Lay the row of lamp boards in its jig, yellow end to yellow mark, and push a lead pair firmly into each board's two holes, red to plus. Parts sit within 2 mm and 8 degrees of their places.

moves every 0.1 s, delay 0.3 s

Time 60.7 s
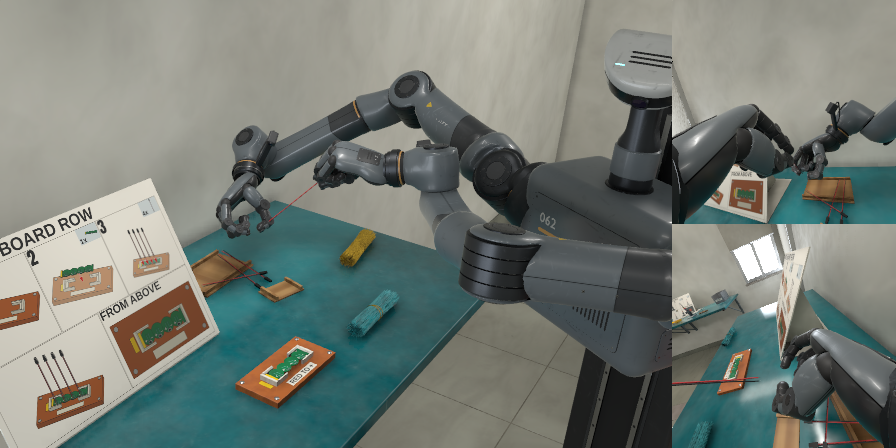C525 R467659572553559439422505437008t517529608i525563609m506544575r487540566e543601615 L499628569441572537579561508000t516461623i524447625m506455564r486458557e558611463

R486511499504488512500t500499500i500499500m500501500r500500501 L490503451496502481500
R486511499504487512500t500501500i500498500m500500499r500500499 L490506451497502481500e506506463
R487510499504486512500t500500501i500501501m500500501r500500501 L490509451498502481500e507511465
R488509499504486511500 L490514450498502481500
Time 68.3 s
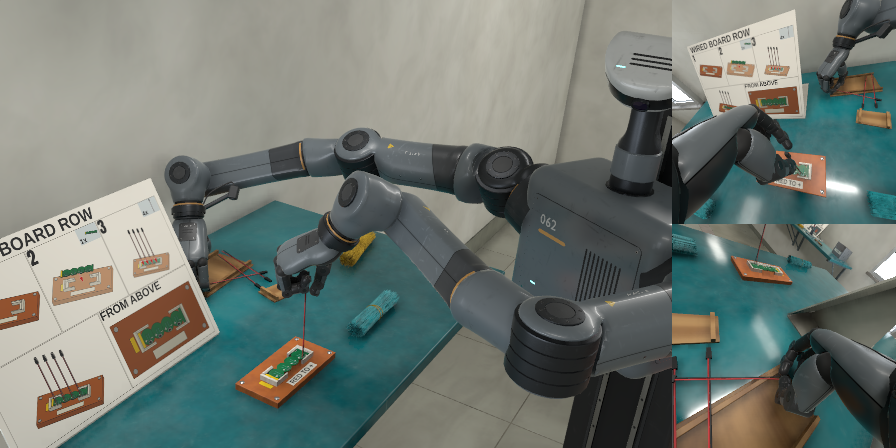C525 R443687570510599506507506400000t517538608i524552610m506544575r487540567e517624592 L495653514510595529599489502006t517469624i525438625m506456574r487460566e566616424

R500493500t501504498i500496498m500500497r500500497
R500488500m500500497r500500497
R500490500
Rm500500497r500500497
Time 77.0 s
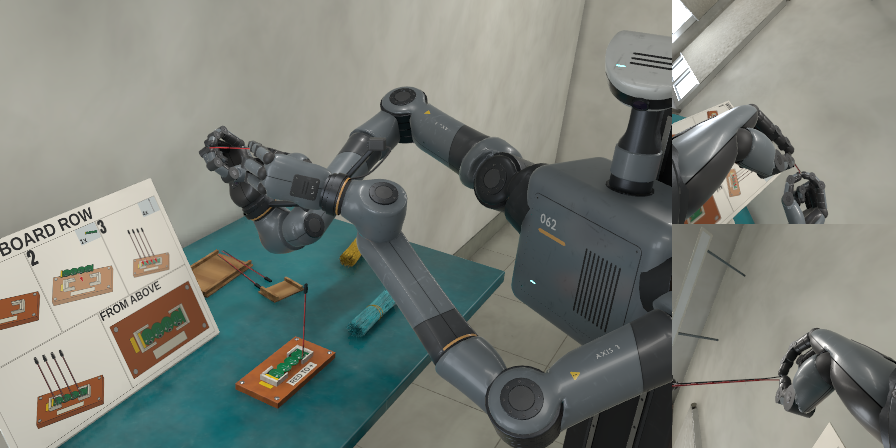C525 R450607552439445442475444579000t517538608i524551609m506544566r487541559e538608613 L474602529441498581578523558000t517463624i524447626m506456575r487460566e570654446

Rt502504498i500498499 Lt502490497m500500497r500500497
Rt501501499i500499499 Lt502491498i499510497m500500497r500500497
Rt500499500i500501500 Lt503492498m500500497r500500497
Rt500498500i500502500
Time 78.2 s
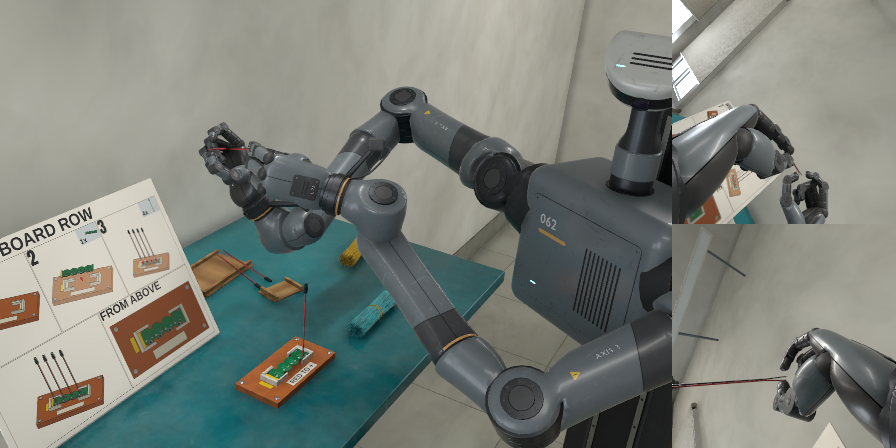C525 R450607552439445442475444579009t517528608i525564609m506544572r487540564e538608613 L474602529441498581578523558000t516461623i524447625m506456564r487458557e569654446

R484508519t500502499i500497500r500500501
R483513524502496502500t501503499i500498499
R487516525504494503500t500502500i500498500 L500501499499500499500
R491520523507491502500t500500499i500499500 L502507495494500497500
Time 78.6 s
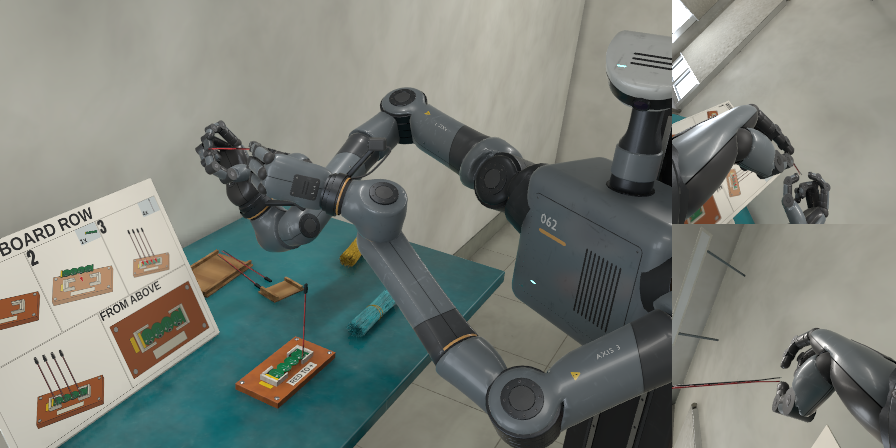C525 R446609556440445441475443578008t517529608i526564609m506544575r487540566e538610613 L474602529441498581578523558000t516461623i524447625m506456563r487458557e569654446

R493523521509490500500t500502499i500497499m500500497r500501498 L504513490487500495500
R493525518511489497500t500498500i500499500m500501500r500501500 L504515487484500493500
R492525514512490494500t500501500i500498499m500500499r500500499e500501500 L504515488483501493500e497477471
R491524511512491491500t500500501i500501501m500500502r500500501 L504516489483502492500e497473472
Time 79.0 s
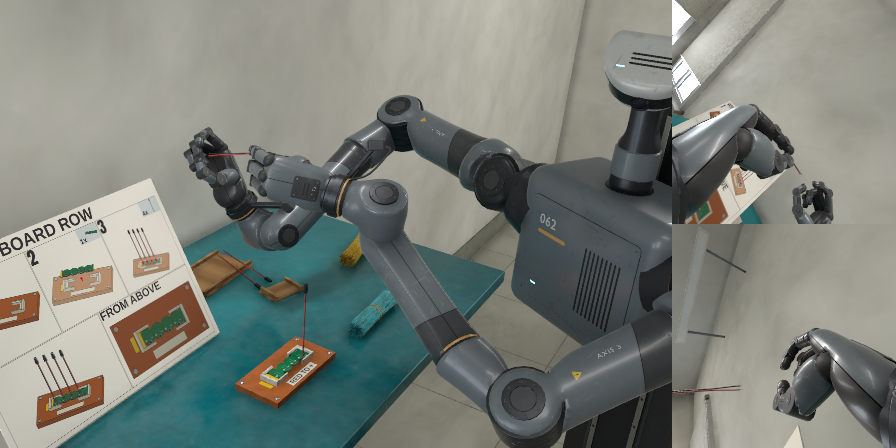C525 R441617565450449430468435569005t517531607i525561608m506544574r487540566e538614614 L474605527441508580579525556000t516461623i524447625m506456563r487458557e569651441

R490520508512491490500 L504515488483503492500
R490518506513492489500m500500501r500500501 L505515488484504492500
R489517504513493488500 L504515488485505491500
R490515503513493488500 L503515490485505491500
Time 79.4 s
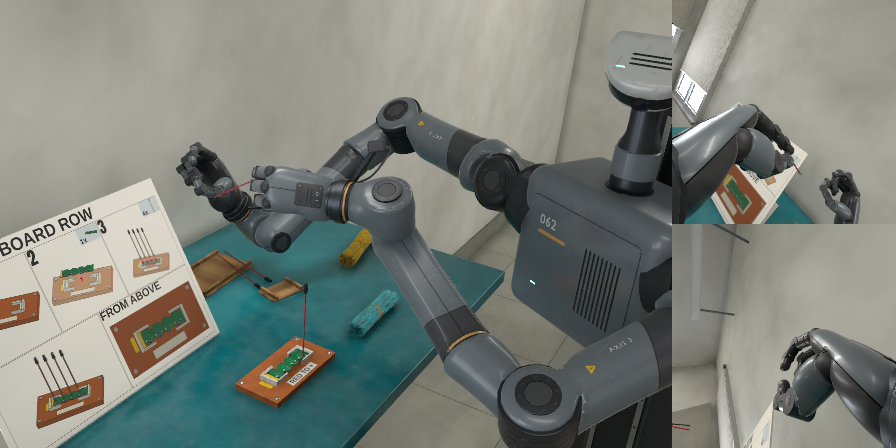C525 R437628569458468415452429551005t517531607i525561609m506544575r487541566e538614614 L476613522446534577584528547000t516461623i524447625m506456563r487458557e569642429

R490514503513493488500 L503514491485505491500
R491513503513493489500 L502515491485506491500e500471488
R492513502513493489500 L502516491485507490500e500470490
R493512501513493488500 L502517492486507490500e500474494
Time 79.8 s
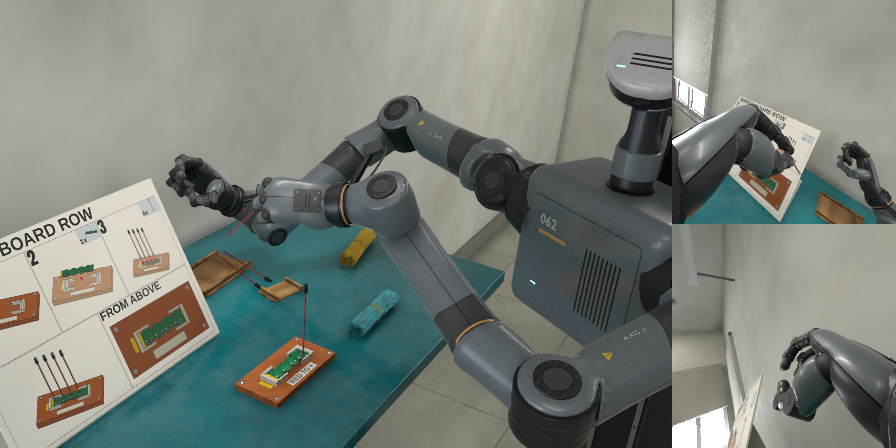C525 R433636570465492407435430530005t517531608i525562609m506544575r487541567e539613614 L478620518457557570590525535000t516461623i524447625m506456563r487458557e569632422

R493511502514494489500 L502517492486506490500e499477498
R494510502514494490500 L503517492486506490500e498477500
R495511502514494490500 L504518491486506489500
R496510502515495490500 L506517490487507489500t504491497m500499500r500499499
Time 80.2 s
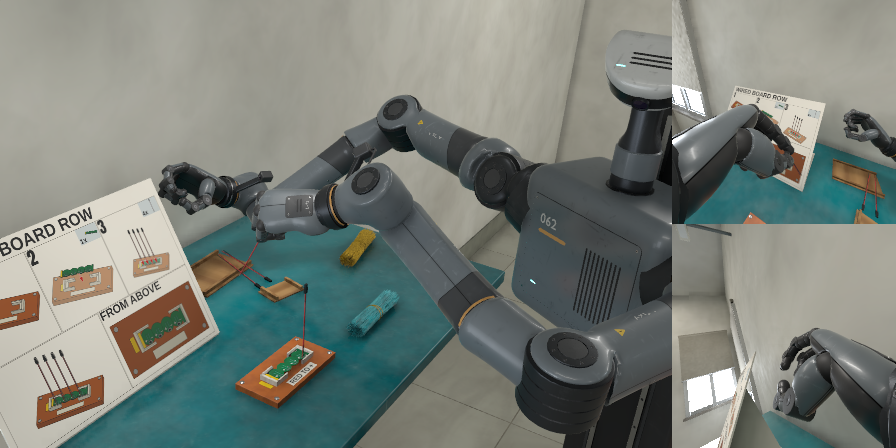C525 R430641570475513404424436511005t517531608i525562609m506544575r487541567e538613614 L480627514472573562596518523000t516461623i524447625m506456563r487458557e569623419

R497510503515495491500 L507518489487507489500
R499510504515496491500 L509518489487507489500
R500511504515496491500 L510518490488507490500
R501511506516496492500 L511517493490506491500
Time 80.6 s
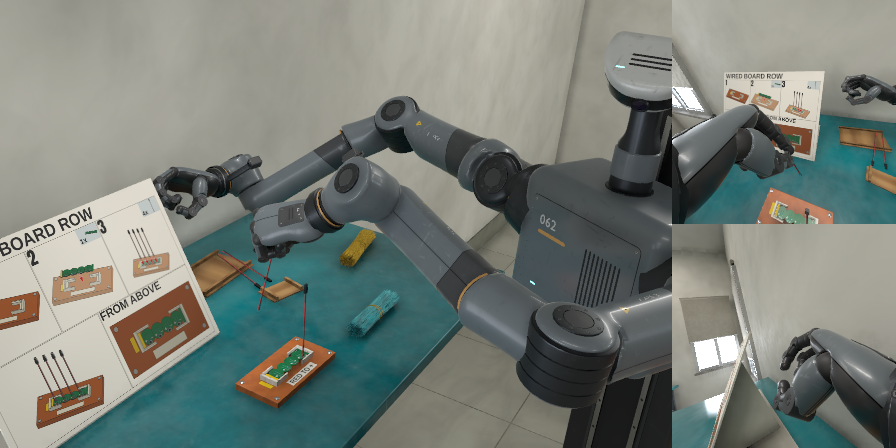C525 R429647571487537408415448491005t517531608i525562609m506544575r487541567e537613613 L483636510490587548599505511000t516461623i524447625m506455563r486457557e569615419

R503511506516497492500 L512516497492505493500
R506512508517498493500 L512515503494503495500
R508513511518498494500 L511513508
R511515514518499494500 L507507508499501499500
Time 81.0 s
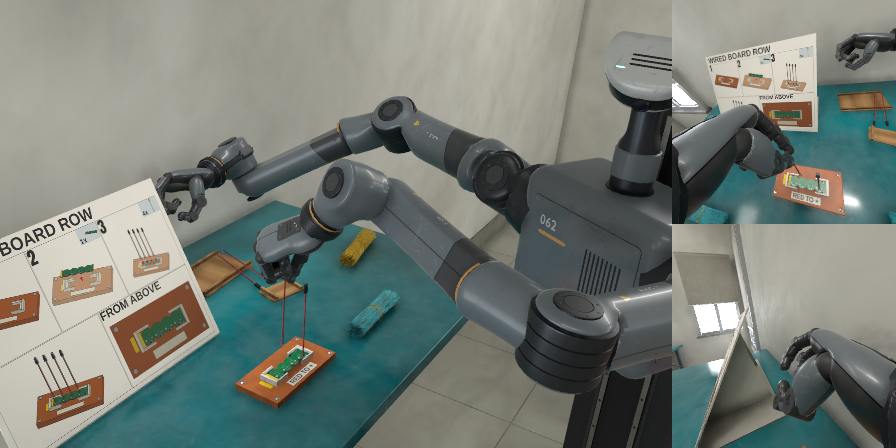C525 R429652573498558419411462475005t517531608i525562609m506544575r487541567e535613612 L488644506507594533600492501000t517461623i524447625m506455563r486457556e568611421

R514517517517500495500
R518519521517501496500 L500500500
R521521524518503497500
R525521528518504498500
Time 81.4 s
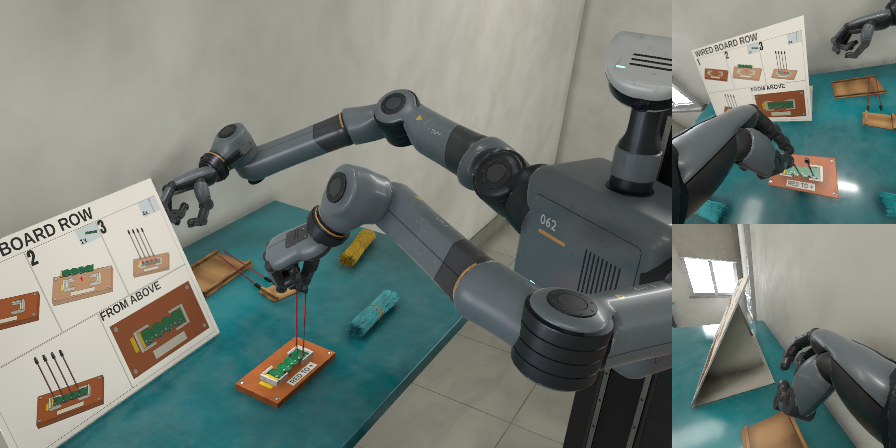C525 R434661580506579439409480465005t517531608i525562609m506544575r487541567e537608613 L491649509512595529599488499000t517461623i524447625m506455563r486457556e567612422

R528522532517505499500
R530522535515506500500
R529520533513507501500
R519512521508505501500
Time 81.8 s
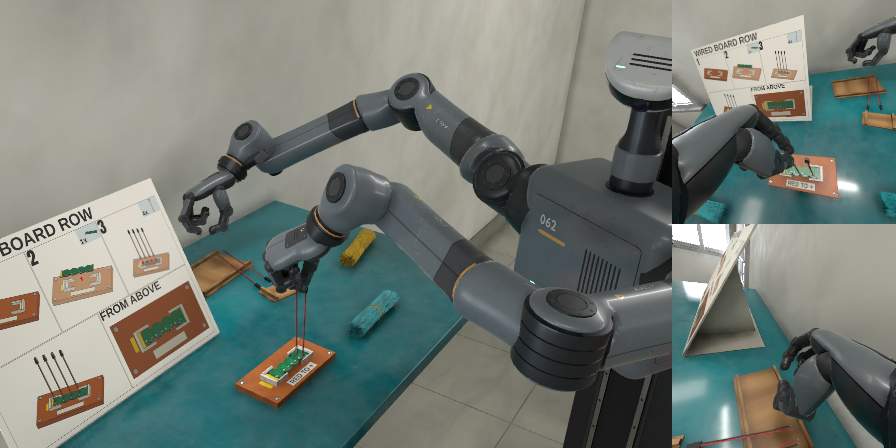C525 R443671593505592462406491467005t517531608i525562609m506544575r487541567e545599616 L491649508512595529599488499000t517461623i524447625m506455563r486457556e567612422

hold
hold
L499500499
R500500500
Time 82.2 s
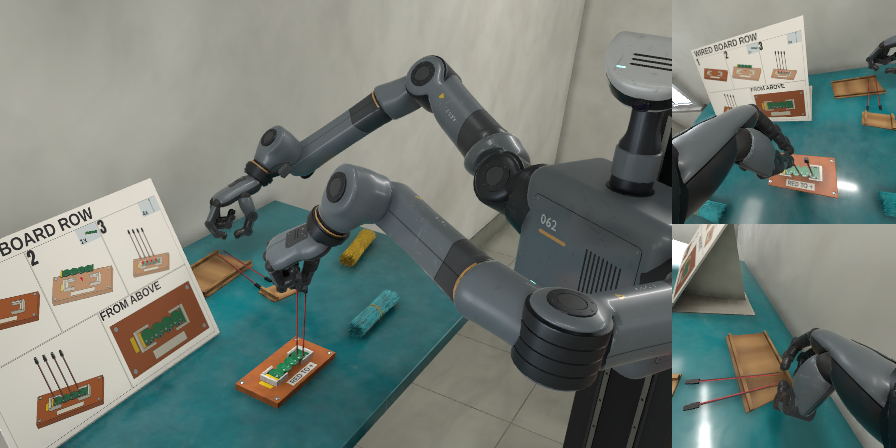C525 R451677603501596473404493473005t517531608i525562609m506544575r487541567e551593616 L492648509512595529599488499000t517461623i524447625m506455563r486457556e567612422

hold
L502503502500500501500
L505508504501501503500e502502496
L505509505502501503500
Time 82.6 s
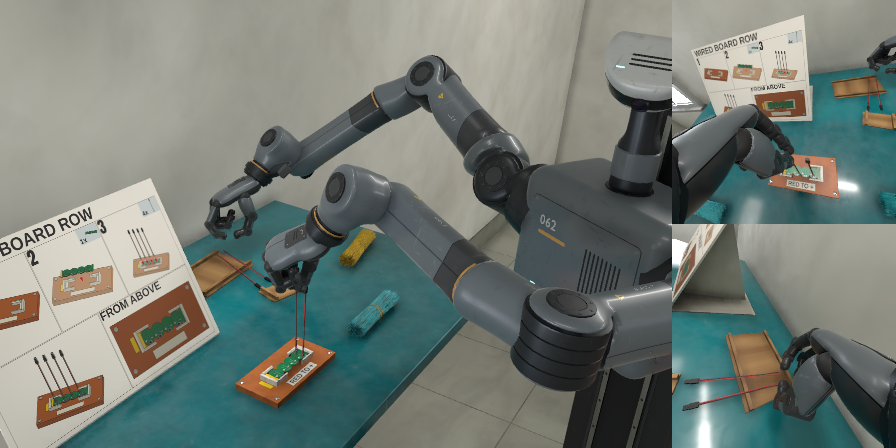C525 R451677603501596473404493473005t517531608i525562609m506544575r487541567e551593616 L491648508512595529599488499000t517461623i524447625m506455563r486457556e567612422

hold
hold
L501500500
hold
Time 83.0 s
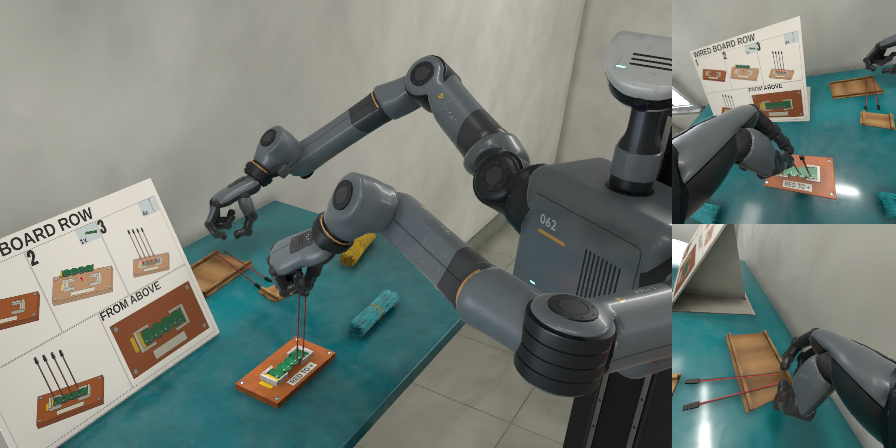C525 R451677603501596473404494473005t517531608i525562609m506544575r487541567e551593616 L493651510509595531600491498000t517461623i524447625m506455563r486457556e568612421

hold
L500501500
L499502500
L499503500
L499503499
L500503499
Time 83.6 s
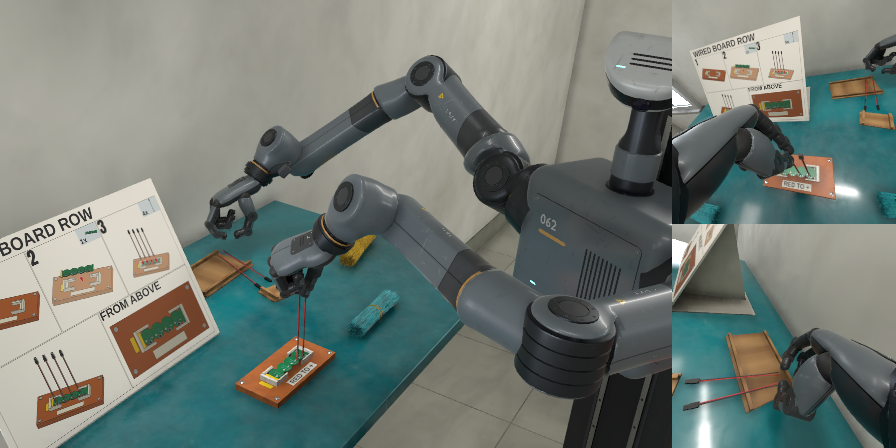C525 R451677603501596473404494473005t517531608i525562609m506544575r487541567e551593616 L493652510509595531600491498000t517461623i524447625m506455563r486457556e568613421

L500503499
L500502500
hold
hold
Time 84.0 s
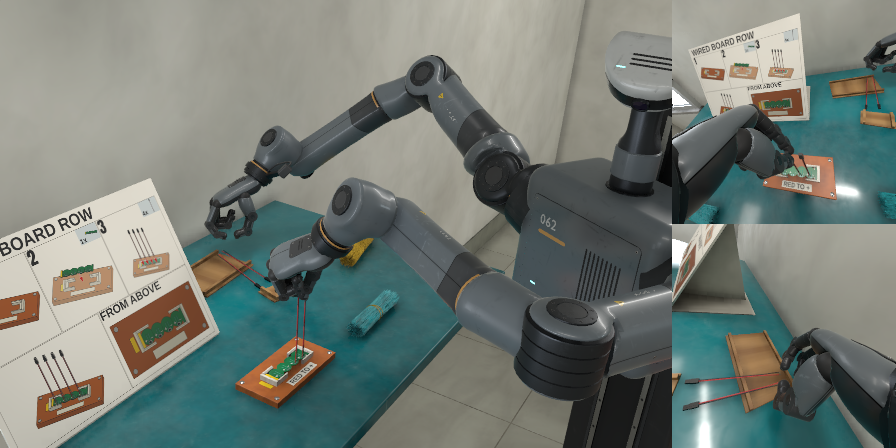C525 R451677603501596473404494473005t517531608i525562609m506544575r487541567e551593616 L492653510509595531600491498000t517461623i524447625m506455563r486457556e568614421

hold
L500501500
L500502500
L500503500
L500503499
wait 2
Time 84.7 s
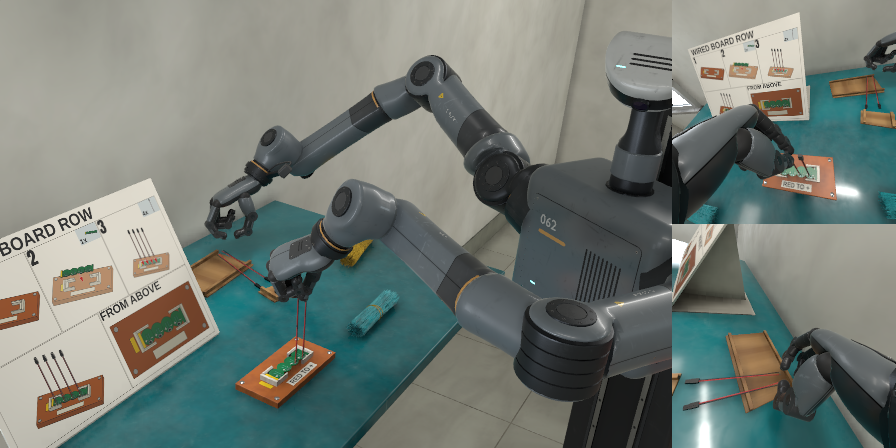C525 R451677603501596473404493473005t517531608i525562609m506544575r487541567e551593616 L492653510509595531600491498000t517461623i524447625m506455563r486457556e568614421

hold
L500501500
L500500500
L500498500
L500497500
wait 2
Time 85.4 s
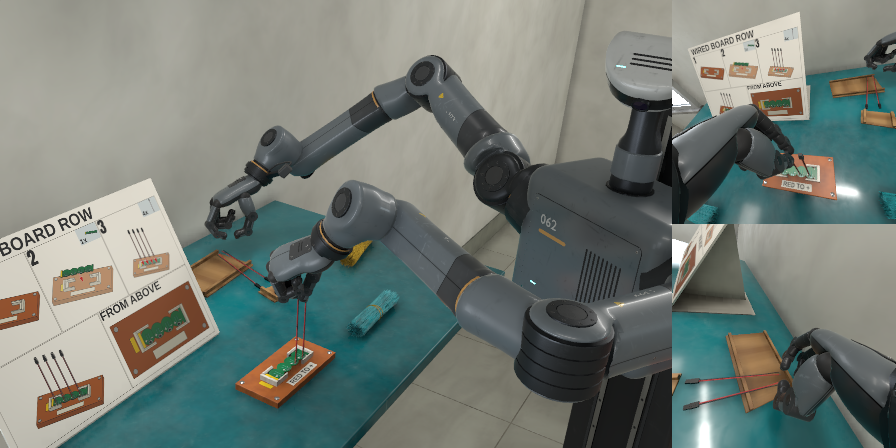C525 R451677603501596473404493473005t517531608i525562609m506544575r487541567e551593616 L492653510509595531600491498000t517461623i524447625m506455563r486457556e568614421

hold
hold
R493507495 L500501500
R486513491 L500502500t502493498i499508497
R485516491500500499500 L500503500t501498499i500503499
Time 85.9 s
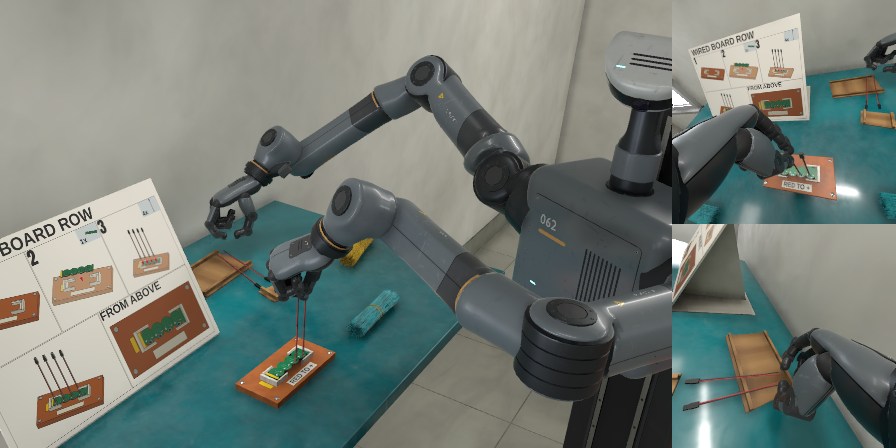C525 R451677603501596473404494473005t517531608i525562609m506544575r487541567e551593616 L492653510509595531600491498000t517461623i524447625m506455563r486457556e568614421

R489514493 Lt500501500i500499500
R494511495 Lt500501500i500498500
R498508498 Lt500501500i500498500
R500505499 Lt500502500i500498500
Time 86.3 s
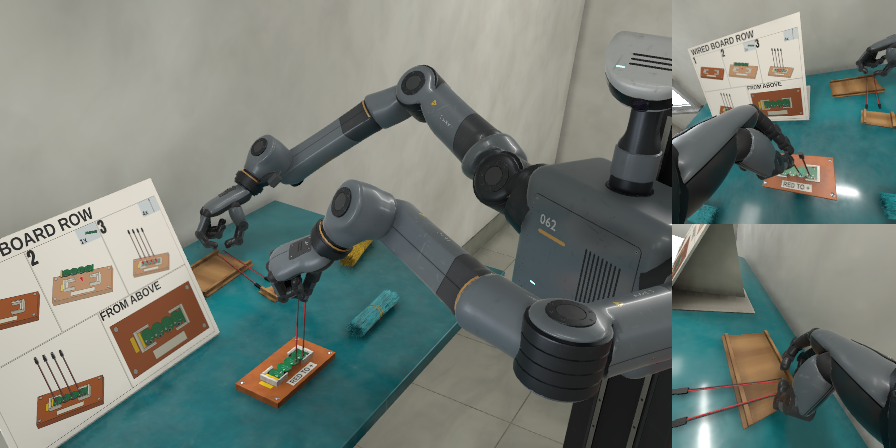C525 R446682599502596473404494472005t517531608i525562609m506544575r487541567e547598616 L492654510509595531600491498000t516463623i524447625m506455563r486457556e568614421

R500502500 L500500500t501506500i501493500m500501502r500501502
Lt501507500i501493500m500501505r500501505
Lt500504500m500500506r500501505
Lm500500506r500501505
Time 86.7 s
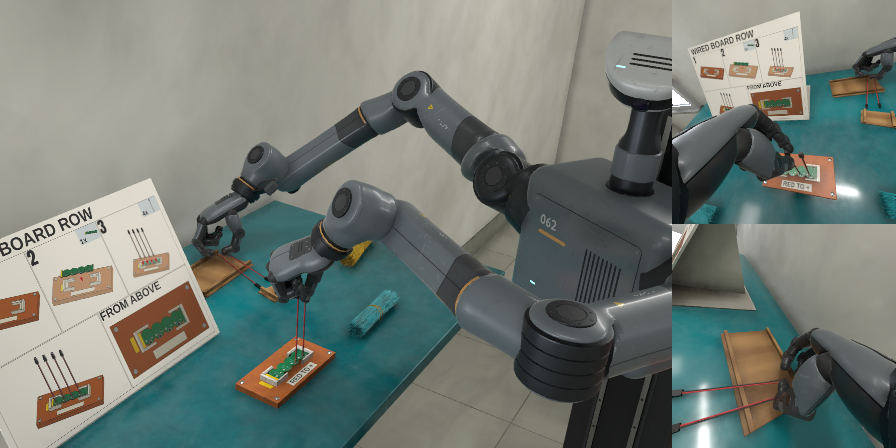C525 R445685598502596473404494473005t517531608i525562609m506544575r487541567e545601616 L492654510509595531600491498000t517465623i524443625m506455564r486457557e568614421

Lm500500506r500501505
R500500500504500498500 Lm500501505r500501504
R499500499508500496500 Lr500501503
R499500499509500496500
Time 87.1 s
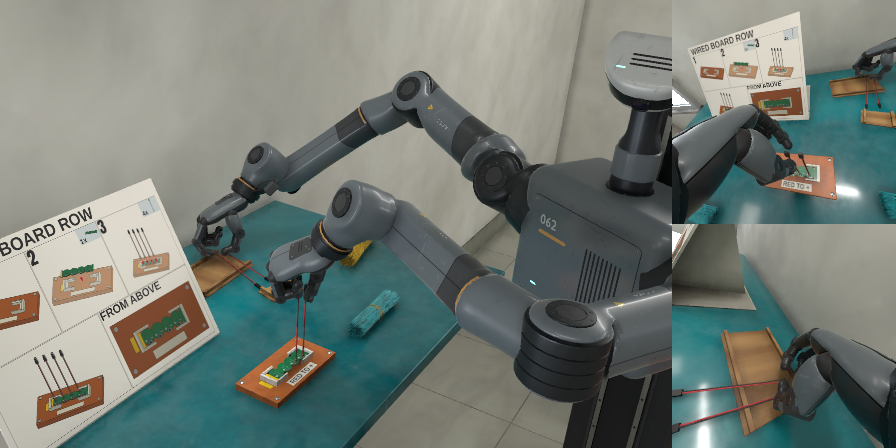C525 R445685598502596473404494473005t517531608i525562609m506544575r487541567e545601616 L492654510509595531600491498006t517470623i525438625m506456571r487459563e568614421

R499500499508500496500
R500501500507501497500
R500502500505501498500
R500501500502500499500
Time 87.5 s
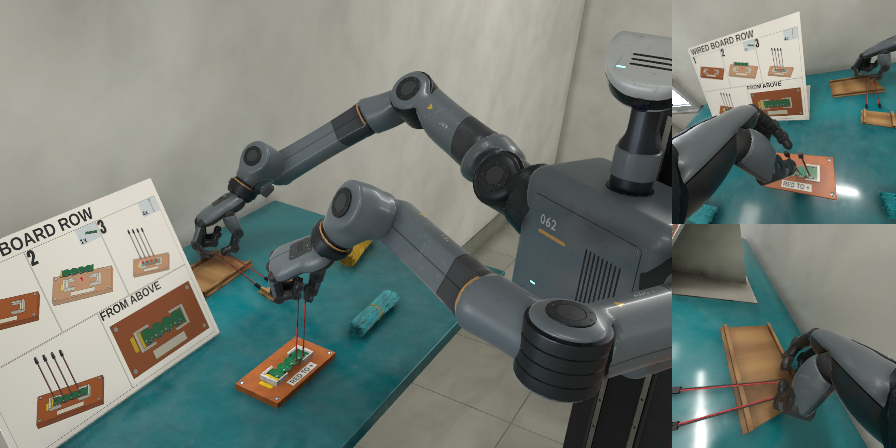C525 R445686598507598483404502472005t517531608i525562609m506544575r487541567e544601616 L492654510509595531600491498006t517470623i525438625m506456574r487460566e568614421

hold
hold
hold
Rt500505500i500495500
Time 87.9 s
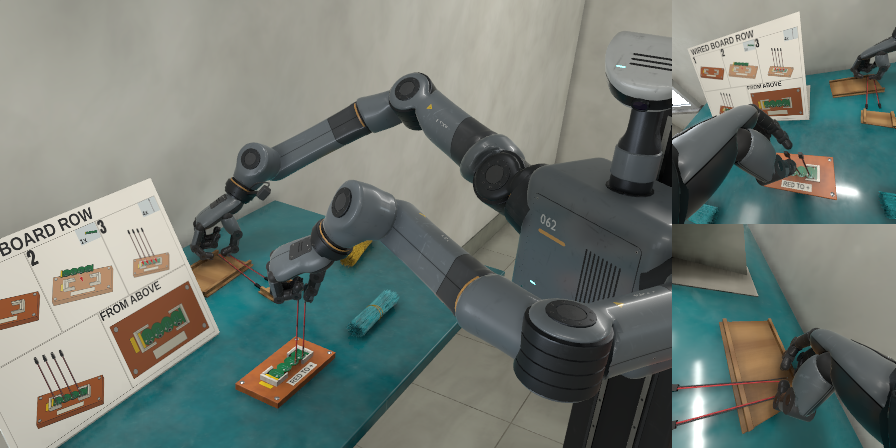C525 R445686599509599489404506473005t517531608i525562609m506544575r487541567e543602615 L492654510509595531600491498006t517470623i525438625m506456574r487460566e568614421

hold
Ri500495500
Rt500503500i500495500
Rt500503500i500495500
Rt500503500i500495500
Rt500504500
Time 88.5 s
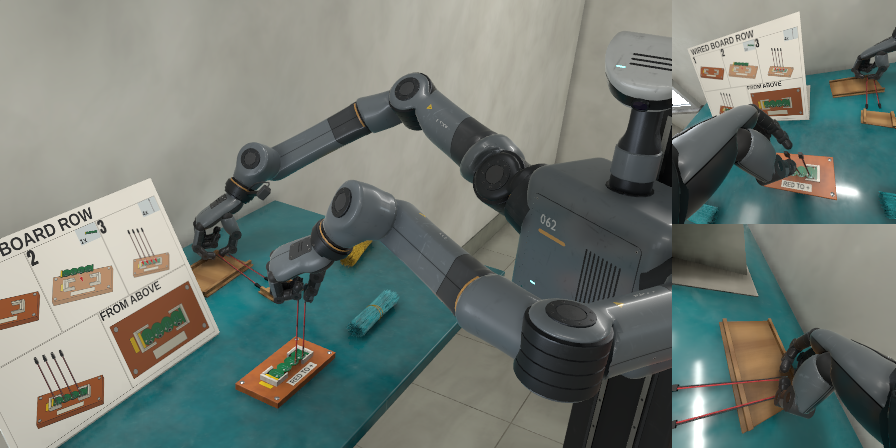C525 R445686599509599489404506473000t517535608i525557609m506544575r487541567e543602615 L492654510509595531600491498006t517470623i525438625m506456574r487460566e568614421

Rt500500499i500499499
Rt501502498i500497497m500500498r500500499
Rt501503498i500496497m500500497r500500497
R500496500t501504498m500500497
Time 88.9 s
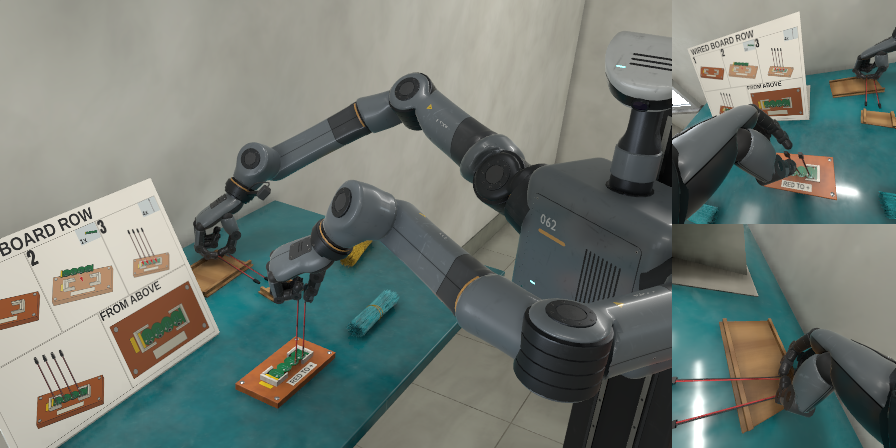C525 R445686599509599489404506473000t517538608i524552610m506544575r487541567e543602615 L492654510509595531600491498006t517470623i525438625m506456574r487460566e568614421

R500489500m500500497r500500497
R500488500m500500497r500500497
R501493499m500500497r500500497
hold
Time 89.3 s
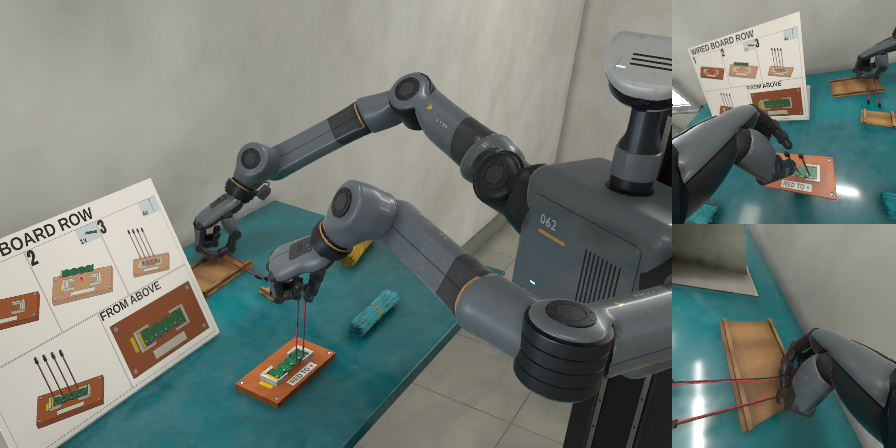C525 R445686599509599489404506473000t517538608i524551608m506544572r487541564e543602615 L492654510509595531600491498006t517470623i525438625m506456574r487460566e568614421

R500500500m500500497r500501498
hold
R499493500498499500500 L500495500501500500500
R497481499496497500500 L500486500
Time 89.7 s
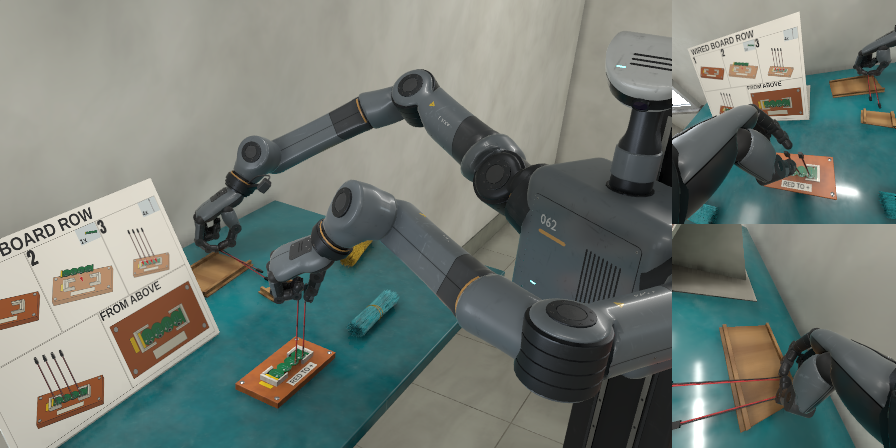C525 R445683599509599489404506473000t517538608i524551608m506544569r487541561e544600615 L492654510509595531600491498006t517470623i525438625m506456574r487460566e568614421

R495475498492496501500 L500478500502499501500
R493478497489495501500 L500475500504498503500
R492483497486494502500 L499476501506498506500
R491485496484493502500 L497476502509497508500
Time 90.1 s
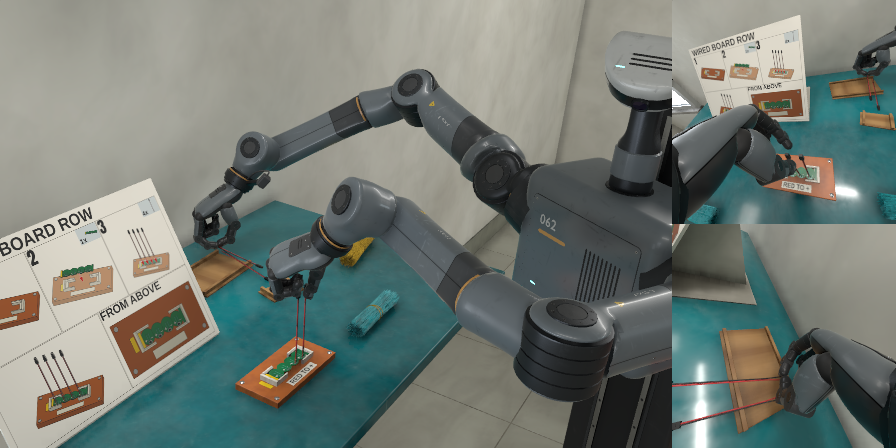C525 R444679598509599486404505471000t517538608i524551608m506544566r487542559e544600615 L492651510509594532600491498006t517470623i525438625m506456574r487460566e568613421

R492487496483494503500 L496479501512496508500e507506488
R493486494483496504500 L496481502514495509500e507510488
R495486494483498504500 L497483502514495510500
R496485494483499505500 L497484503514495510500
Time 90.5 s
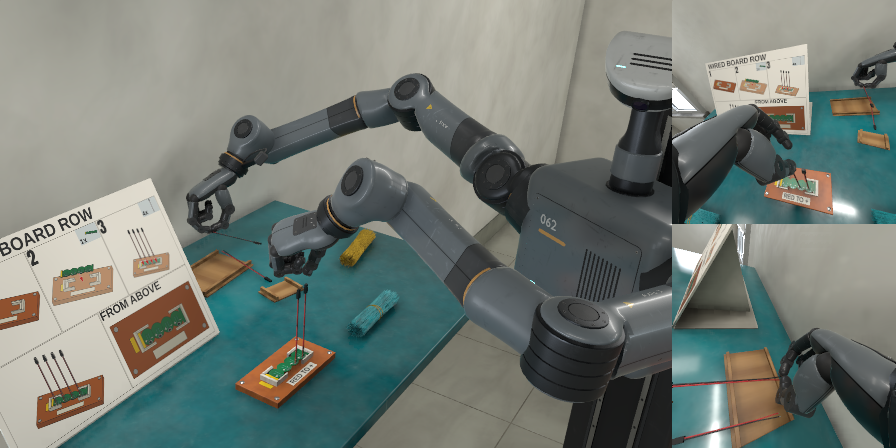C525 R441670597509594468407496462000t517538608i524551608m506544566r487542559e542603615 L491640510500592540600500501006t517470623i525438625m506456574r487460566e570613418

R497486493482500506500 L497485503515494509500
R498487494483501506500 L496485504515494509500
R500488493484502507500 L496486505515494509500
R501487492484503507500 L496486505515495509500
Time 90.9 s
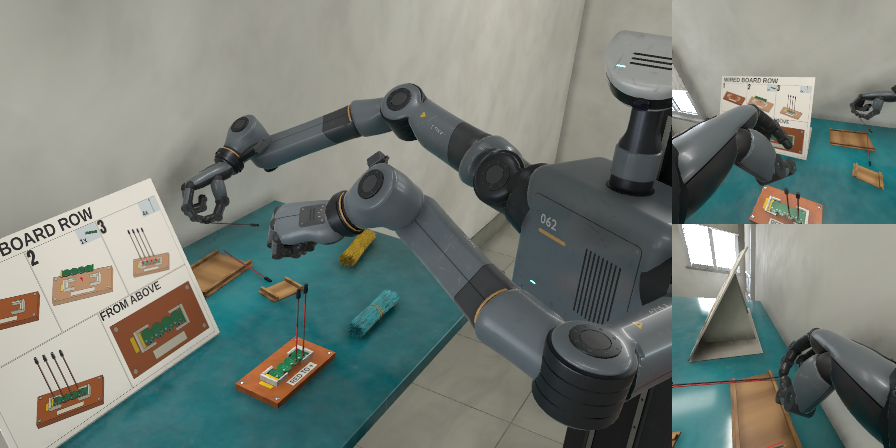C525 R438664593506583445410481461000t517538608i524551608m506544566r487542559e539608614 L489632512484581556599513510006t517470623i525438625m506456574r487460566e573618414

R502487492484504507500 L497486505515495509500e503528505
R503488493485504508500 L496486505515495510500
R503489492486505509500 L495485506515496510500
R503488492486505509500 L494485507516496509500
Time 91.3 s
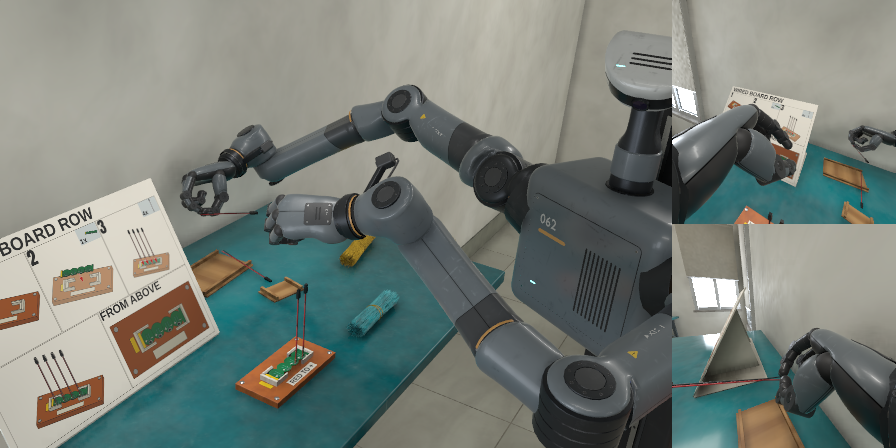C525 R438656590496565424412462472000t517538608i524551608m506544566r487542559e541607615 L486624514466561571594524524006t517470623i525438625m506456574r487460566e574632415

R504488491485505509500 L493484507516496508500
R504488491485505509500 L493483507516496508500
R505487491485506509500 L493483508516496508500e500525526
R505487490485506510500 L492483508516495507500e498518525
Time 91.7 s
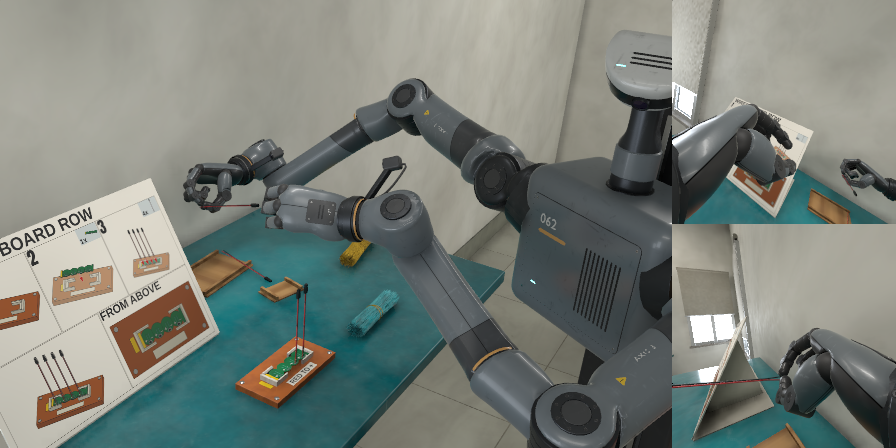C525 R439650586483546413416447489000t517538608i524551608m506544566r487542559e543604616 L484617517454539580588530536006t517470623i525438625m506456574r487460566e575646422

R505487489486505510500 L492483508517495506500e498517528
R505487488486505511500 L491483508517495505500e499520535
R505486488486505511500 L493487507513495504500e500516531
R506485487485505511500 L497494504e501509517
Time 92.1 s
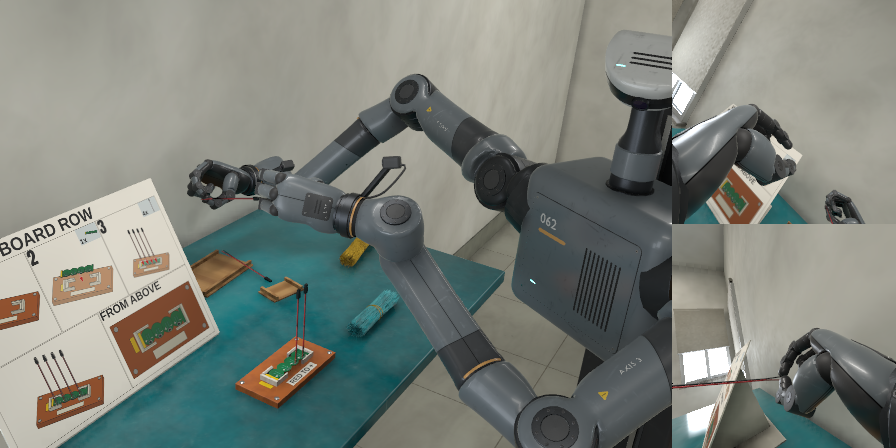C525 R441644582470522407424436509000t517538608i524551608m506544566r487542559e544603616 L480608520446514583582530548006t517470623i525438625m506456574r487460566e574655433

R506483486485505511500 L500498501502499501500e501503506
R506481483485504511500
R506477479486504510500
R506474476486505509500
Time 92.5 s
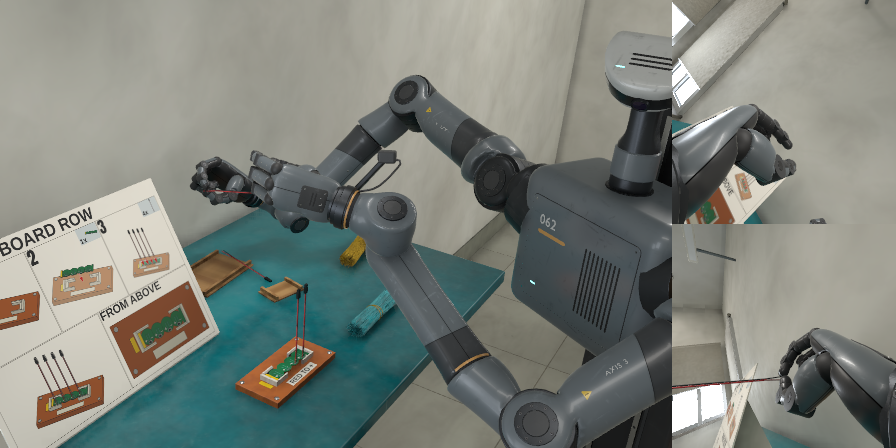C525 R443637578461496408436429530000t517538608i524551608m506544566r487542559e543604616 L477604522441500581578526557006t517470623i525438625m506456574r487460566e574659441

R507471473485507508500
R507469470486509507500
R507470470487511506500
R507472471488512506500
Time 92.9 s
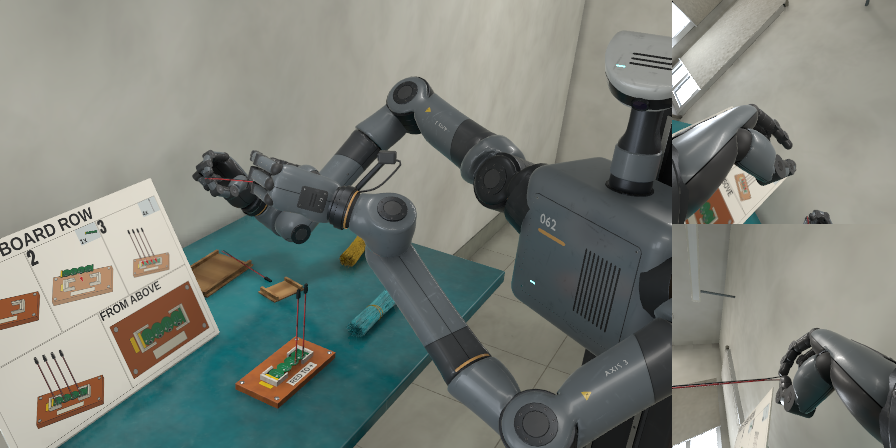C525 R446626569456471415449430550000t517538608i524551608m506544566r487542559e542604615 L477604522441499581578526557006t517470623i525438625m506456574r487460566e574659441

R506475473489513506500e490504495
R505477475490514506500
R504482480493511505500
R502492490
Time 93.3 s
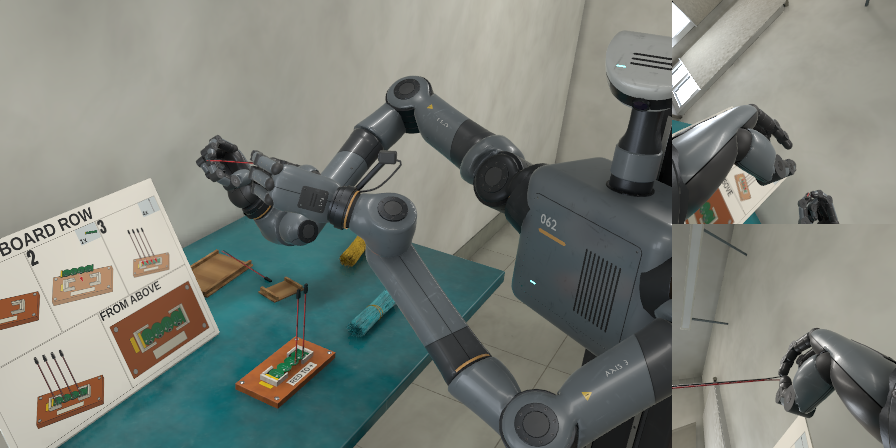C525 R448615559447454429462437568000t517538608i524551608m506544566r487542559e541603614 L477604522441499581578526557006t517470623i525438625m506456574r487460566e574659441

R501498498499501501500
hold
hold
L497497505500501501500
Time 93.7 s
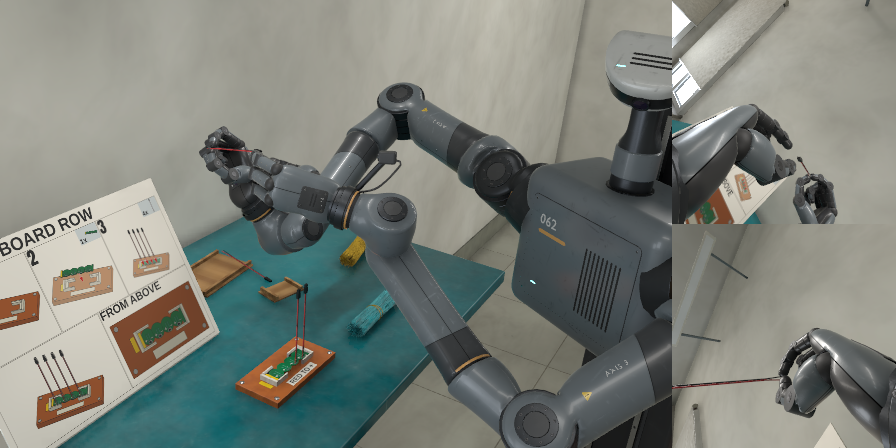C525 R450607551440444443477443579000t517538607i524551608m506544566r487542559e537606612 L477604522441499581578526557006t517470623i525438625m506456574r487460566e574659441

L495495511500502502500
L493496513501502502500
L493499511
L494500507e495495504
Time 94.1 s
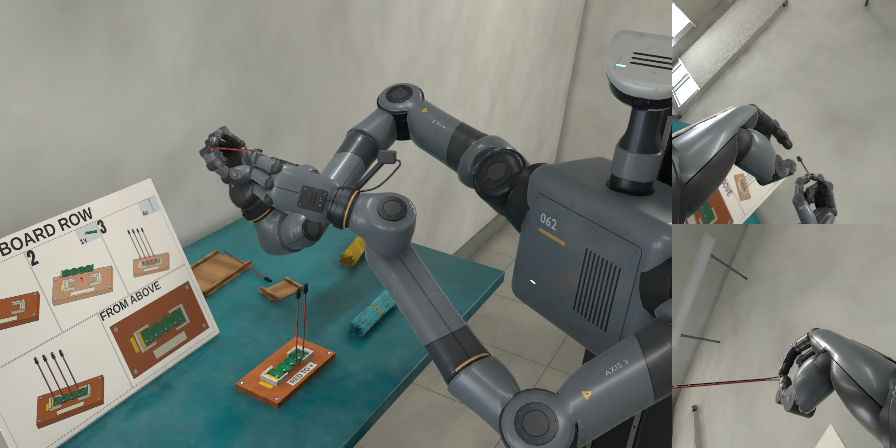C525 R450607551440444443477444579000t517538608i524551608m506544566r487542559e537606612 L477603524442499582578527556006t517470623i525438625m506456574r487460566e573658443

L496501505e495493499
hold
hold
hold
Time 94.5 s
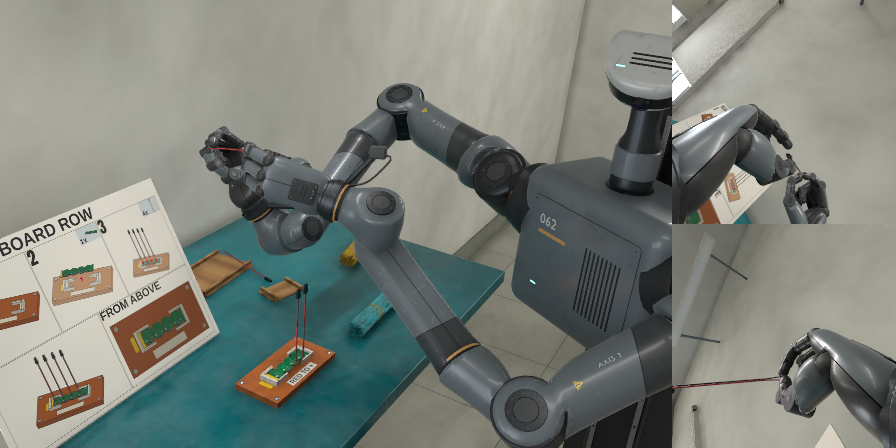C525 R450607552440444443477444579000t517538608i524551608m506544566r487542559e537606612 L474602528443497582579528555006t517470623i525438625m506456574r487460566e571657446

Lt500495500i499506500
hold
Li499507499
Lt500496500i499507499
Lt500496500i499506500
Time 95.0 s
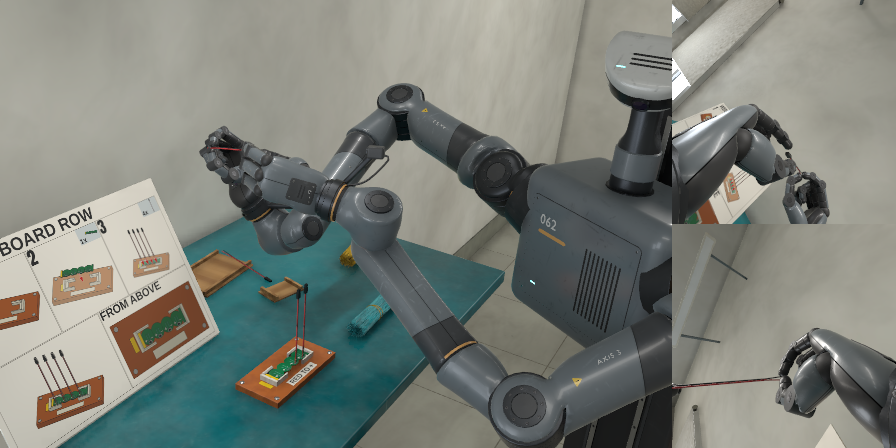C525 R450607552440444443477444579000t517538608i524551608m506544566r487542559e537606612 L473603528443497582579528555004t517469623i525439625m506456574r487460566e571656446

Lt500496500
Lt501497499i500503498
Lt501494498i499506497m500500498r500499498
Lt501491497i499508496m500500497r500500497
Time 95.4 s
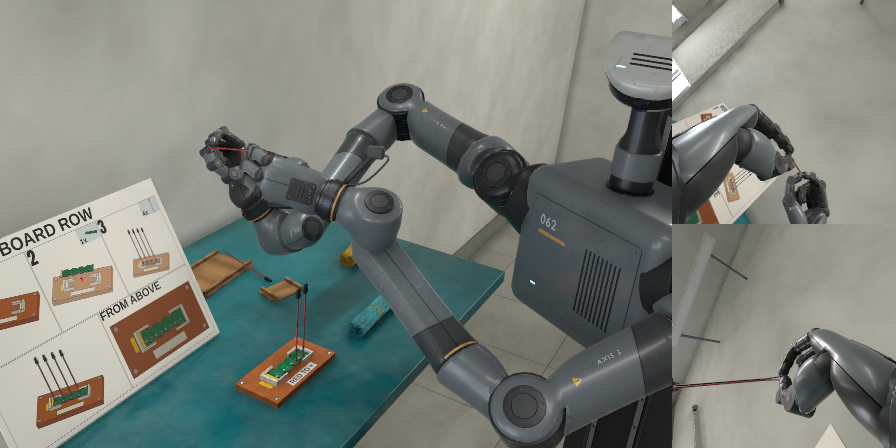C525 R450607552440444443477444579000t517538607i524551608m506544566r487542559e537606612 L473603528443497582579528555000t516464624i524447626m506456574r487460566e571656446

L500499500m500500497r500500497
Rt502505497i500498499 Lt502491497i499509496m500500497r500500497
Li499509497m500500497r500500497
Lm500500497r500500497
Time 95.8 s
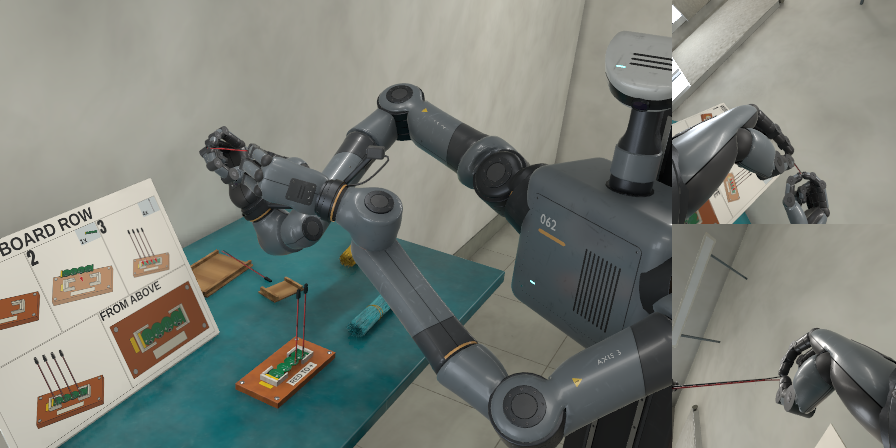C525 R450607552440444443477444579000t517538608i524551608m506544566r487542559e537606612 L473603528443497582579528555000t516462623i524448625m506456572r487460564e571656446

Lm500500497r500500497
hold
Rt501502499i500499500 Lm500500497r500499498
Rt499500500i500499500
